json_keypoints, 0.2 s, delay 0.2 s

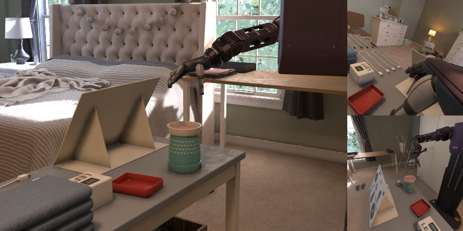R 421 -164 283, 13 46 -88, 95 18 24, 81, tips 13 -10 103, 18 89 104, 3 90 105, -11 90 102, -24 88 86. Base. Camera -31 1165 516, 34 -91 -22, -94 -35 -1
{"arm": {"points": [405.4, -219.8, 387.9, 372.7, -173.6, 270.7, 468.8, -155.2, 294.3], "thumb": [12.6, -10.4, 103.3], "index": [17.7, 89.0, 104.3], "middle": [3.3, 89.6, 105.3], "ring": [-10.5, 89.9, 102.2], "little": [-23.6, 87.9, 85.7]}, "base": [0.0, 0.0, 0.000]}

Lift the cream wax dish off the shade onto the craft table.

{"arm": {"points": [356.0, -255.4, 384.4, 345.1, -246.9, 255.1, 434.9, -216.4, 288.6], "thumb": [12.5, -10.3, 103.3]}, "base": [-0.1, -0.2, 0.000]}
